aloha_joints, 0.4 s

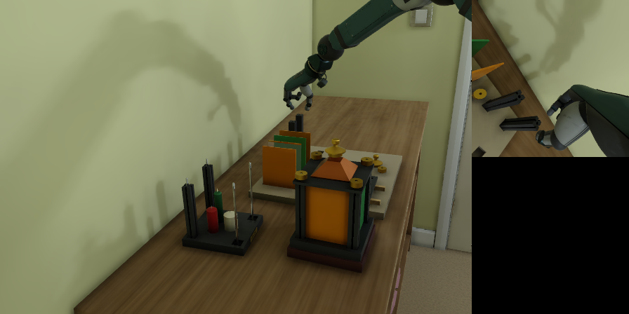R joints 55 54 70 14 -33, 484 -609 950, -18 -32 -93, 87 -48 0, 21, tips 15 22 124, 15 72 125, 6 44 74. Torso joints 662. Base. Camera 750 738 1353, -4 -92 -38, -100 6 -6
[0.955, 0.943, 1.214, 0.252, -0.574, 0.22, 0.015, 0.022, 0.124, 0.015, 0.072, 0.125, 0.006, 0.044, 0.074, 0.662, 0.000, 0.000, 0.000]

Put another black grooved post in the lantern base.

[0.954, 0.975, 1.218, 0.216, -0.574, 0.22, 0.015, 0.021, 0.124, 0.015, 0.072, 0.125, 0.006, 0.044, 0.075, 0.662, 0.000, 0.000, 0.000]
